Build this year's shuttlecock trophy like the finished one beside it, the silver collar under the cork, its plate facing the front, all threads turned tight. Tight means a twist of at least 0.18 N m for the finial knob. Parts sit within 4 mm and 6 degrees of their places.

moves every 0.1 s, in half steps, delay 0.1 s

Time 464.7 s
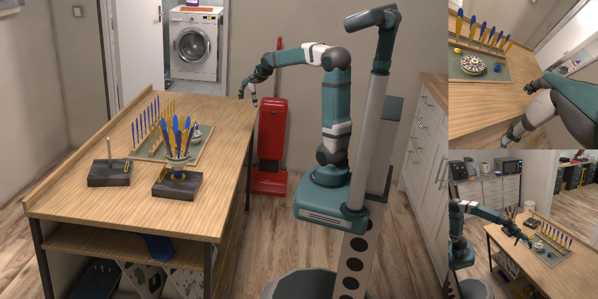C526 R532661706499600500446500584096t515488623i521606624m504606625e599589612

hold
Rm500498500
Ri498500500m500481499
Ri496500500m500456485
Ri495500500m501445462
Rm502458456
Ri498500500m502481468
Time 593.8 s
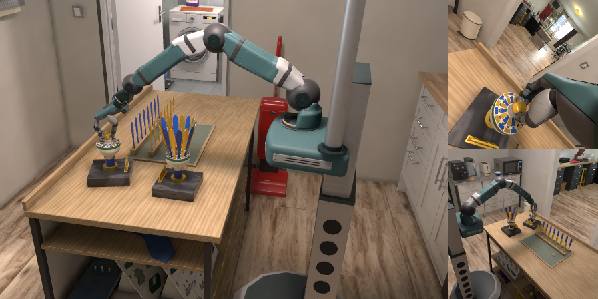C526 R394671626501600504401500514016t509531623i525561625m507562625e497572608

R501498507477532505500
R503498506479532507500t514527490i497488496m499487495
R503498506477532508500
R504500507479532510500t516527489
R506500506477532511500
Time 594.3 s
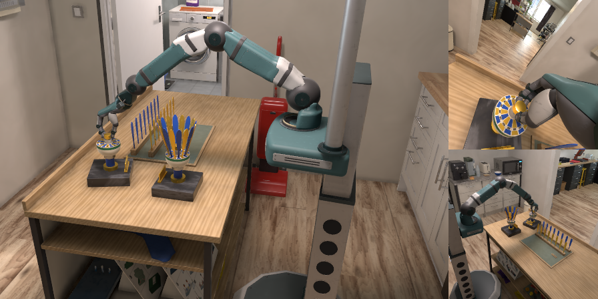C526 R394670626493599485409500542016t508531623i524561625m507562625e498571609

R504500504477532514500
R504500504479532515500t517527489i497486494
R504500504479530515500
R503502503478528518500t518526490i496484494
R503500503478526518500
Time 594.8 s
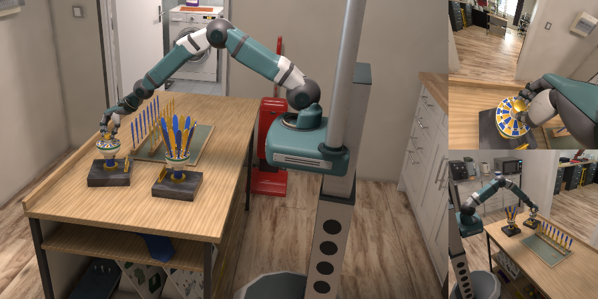C526 R395671626475592470424500565015t508533622i526562626m506562625e499569610

R501500501487518512500t520525490i495483493
R499500501494508506500
hold
hold
R499500499500500500500
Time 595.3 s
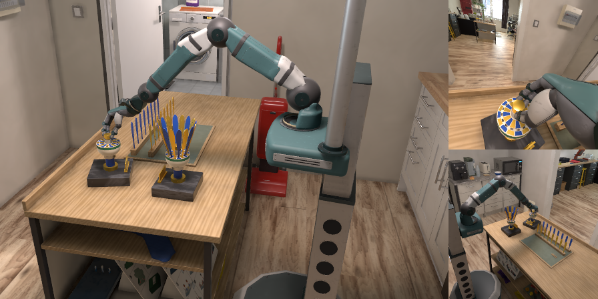C526 R395671627465587466431500572016t511532623i524564626m506561624e500568610

hold
R499500499
hold
Rt514525490m499490496
R496498499504494496500t508512496i498491497m500495498
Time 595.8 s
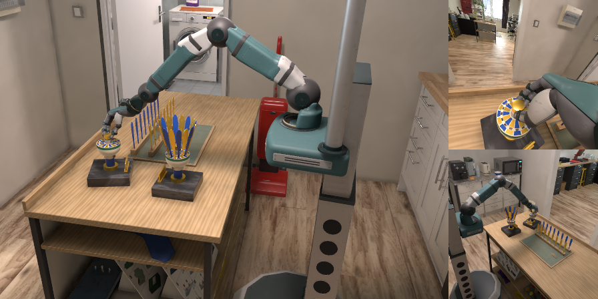C526 R395671627465588466431500572016t513532623i524564626m506561624e500568610

R493498496513486490500t499500500i500501500m500501500
R490496496517478486500t500498500i500503500m501503500
R492496494519474485500t500497500i500505500m500505501
R493498496520472483500t502493500i500509500m500509501
R496498496520472486500t504492501i500506500m500510501
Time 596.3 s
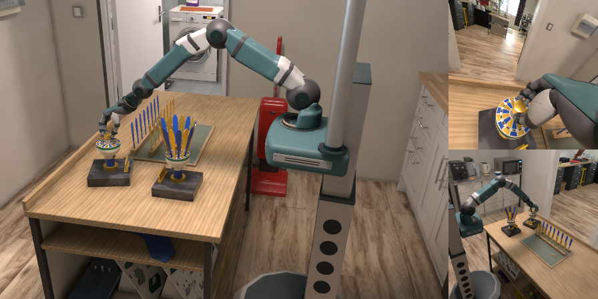C526 R394670626480594474420500560024t511527623i524568626m506565624e499569610

R497500497520472489500t504494501m501506501
R499500499520472489500t502498500i500500499
R497500497520472489500t501500500
R497498497520472492500t500501500
R499500496520472495500
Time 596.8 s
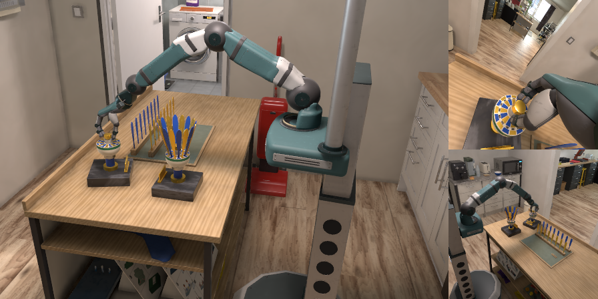C526 R394671626495599488407500537036t515521624i524572625m507572625e498571609

R499500496520472495500
R499500493520470495500
R500500494520470495500
R500500497520472498500
R500500497521472499500
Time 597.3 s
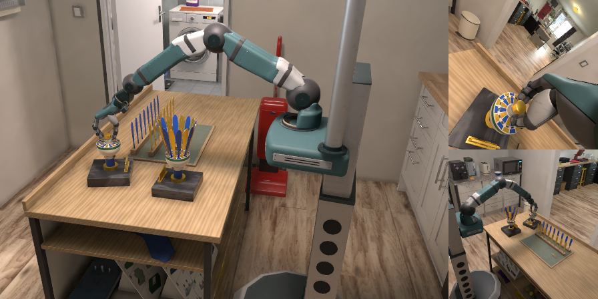C526 R394670626501600507401500511035t515522624i524572625m507572625e497572608

R500500494521470499500
R500500494521472502500
R501500496521472502500
R503500497523472503500
R503500494523474506500
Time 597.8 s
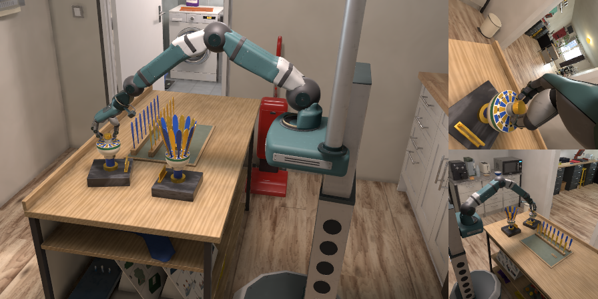C526 R394671626496596526401500484035t515522624i524572625m507572625e497572607

R503502494523474506500t500501500m500498500
R503502497523474506500t500505500i500496500m500494500
R504502499524476508500
R504502499518482507500t500504500i500496500m500494500
R501500499t500504500i500496500m500494500
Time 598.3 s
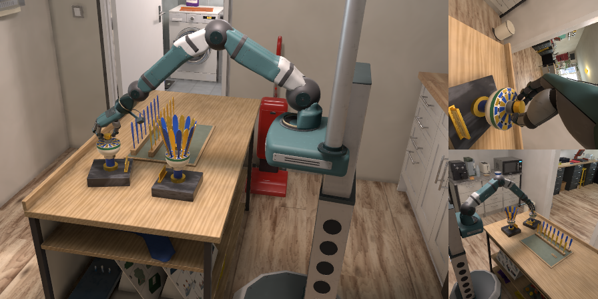C526 R394671625482588544408500461027t515526624i524569625m507567626e498569605

R497498500494506497500t500504500i500496500m500494500
R497498503482518493500t500504500i500496500m500500499
R499498504476526492500t500499500i500496500
R499498504475528494500i500496500
R496498504475530494500t501508498i499498499m499494499
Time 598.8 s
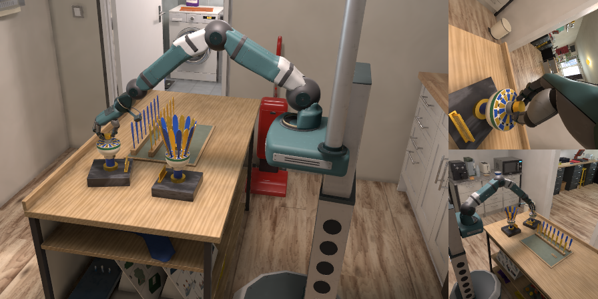C526 R394670625489593535404499472023t515527625i524564625m507565625e498570606

R497498506475530494500t502520494i498493498m499489497
R499498504476530495500t503523493i498493497m499489496
R499498504476530498500i499492497
R499498504477532500500t505523492i499491497m499489495
R500498506477532502500t506526491i498491497m499488495
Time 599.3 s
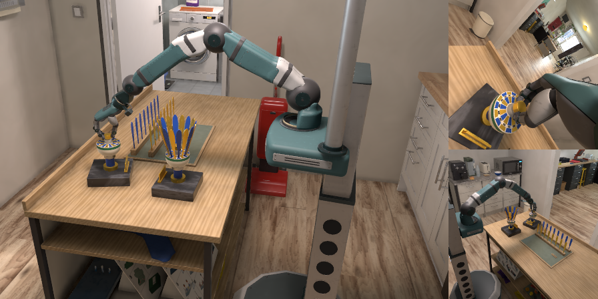C526 R394671625500599514400500500019t512529624i524562624m506563625e497572607

R498498507477532502500t507529489i498490497m499486494
R501498507477532502500t508529489
R501500507477532505500
R501500507479532507500
R501498507477532508500
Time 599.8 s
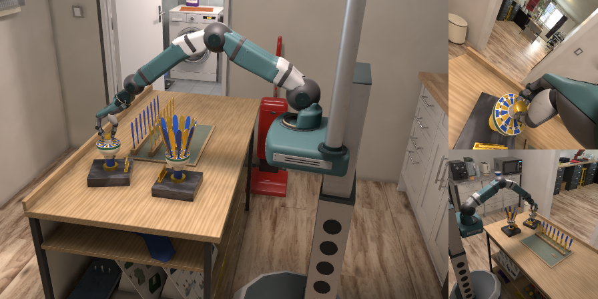C526 R394671625498600494404500529016t510531623i524561625m505563625e497572609

R503500509477532508500t512527490i497490496m500485494
R503500509477532511500
R504500507479532512500
R505500509479530515500t515526490
R505502509479530515500
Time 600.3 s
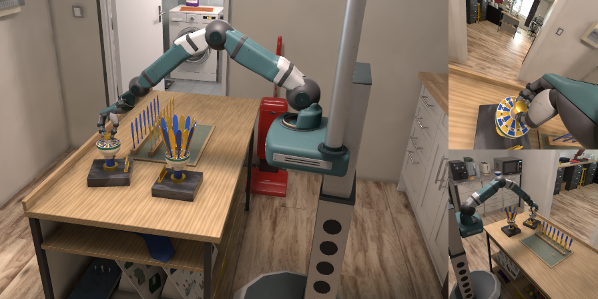C526 R394670626484596477416500555016t508531623i524562625m505562625e499570609

R504502504477530517500
R504502504478528518500
R503502503484520515500t516526490i498487495
R501502501491510508500
hold
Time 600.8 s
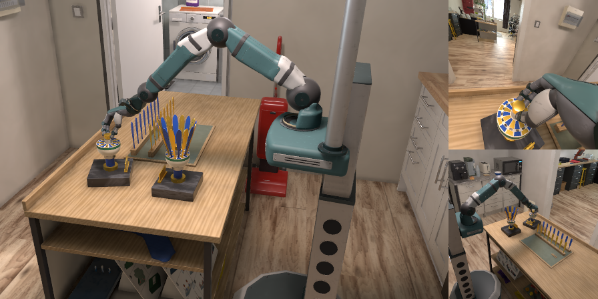C526 R395671627465588467430500572015t509533623i524564625m505562625e500568610

Rt517525490i497485494
R499500499500500500500
Rm501489495
hold
hold
